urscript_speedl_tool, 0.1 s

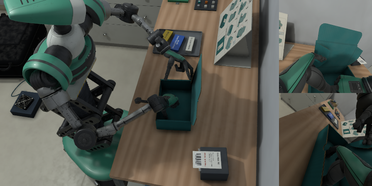R 6 1272 860, 17 98 -5, 37 -1 93, 72, tips 15 3 125, 24 90 125, 6 91 126, -10 40 67, -22 39 59. L 58 1132 946, -4 64 -77, -100 -1 4, 96, tips 15 12 123, 25 -102 126, 6 -106 125, -10 -40 66, -21 -39 60. Base. Camera 1290, -9 79 61, 99 11 0

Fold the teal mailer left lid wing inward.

speedl(in_tool([0.000, 0.000, 0.000, 0.00, 0.00, 0.00]), a=5) # right
rq_move(57) # right
set_thumb([0.000, 0.000, 0.000]) # right
set_index([0.000, 0.000, 0.000]) # right
set_middle([0.000, 0.000, 0.000]) # right
set_ring([0.000, 0.000, 0.000]) # right
set_little([0.000, 0.000, 0.000]) # right
speedl(in_tool([0.011, -0.048, 0.033, 0.00, 0.00, 0.00]), a=5) # left
rq_move(0) # left
set_thumb([0.000, 0.000, 0.000]) # left
set_index([0.000, 0.000, 0.000]) # left
set_middle([0.000, 0.000, 0.000]) # left
set_ring([0.000, 0.000, 0.000]) # left
set_little([0.000, 0.000, 0.000]) # left
set_base([0.000, 0.000, 0.00])
